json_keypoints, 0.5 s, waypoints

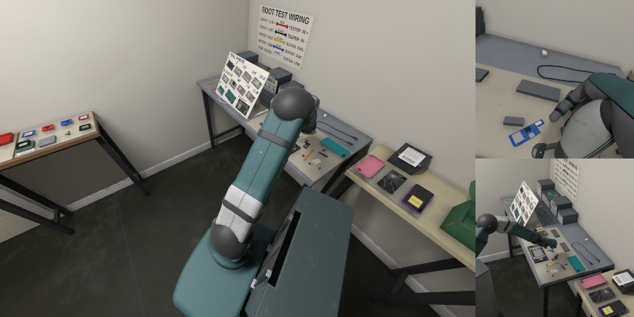R 42 -675 924, 38 -28 -88, -59 -80 0, 22, tips 15 21 124, 15 72 126, 7 44 74. Base. Head -59 50. Camera -21 107 1540, 33 -55 -77, -86 -51 0
{"arm": {"points": [-4.0, -642.1, 1030.0, 53.9, -658.6, 924.2, 29.2, -692.1, 924.0], "thumb": [15.3, 21.2, 124.2], "index": [15.3, 71.9, 125.6], "middle": [6.6, 43.8, 74.2]}, "base": [0.0, 0.0, 0.000], "head": [-1.035, 0.874]}

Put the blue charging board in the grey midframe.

{"arm": {"points": [-4.3, -642.5, 1030.0, 53.6, -658.9, 924.1, 29.0, -692.3, 923.9], "thumb": [15.5, 21.3, 124.3], "index": [15.2, 71.6, 125.6], "middle": [6.6, 43.9, 74.0]}, "base": [55.8, -2.1, -0.078], "head": [-1.033, 0.875]}
